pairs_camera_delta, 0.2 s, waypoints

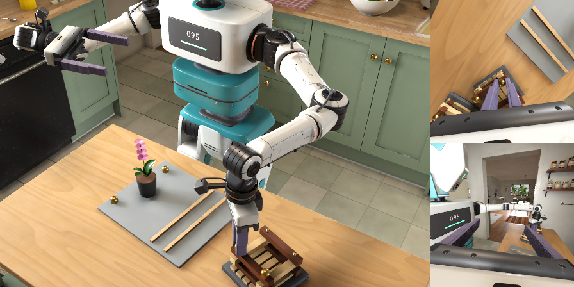R -269 -232 1228, 96 22 -18, -28 69 -67, 128. L 57 239 1088, 1 79 62, -20 -60 77, 20. Base. Camera 952, -1 -79 -61

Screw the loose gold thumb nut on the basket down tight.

R: position x=+0 y=+0 z=+0 | L: position x=-1 y=+0 z=+0 rotation rx=+0.5 ry=+23.5 rz=+18.6 grip=-20 | base forward=+0 left=+0 turn_left=+0.0
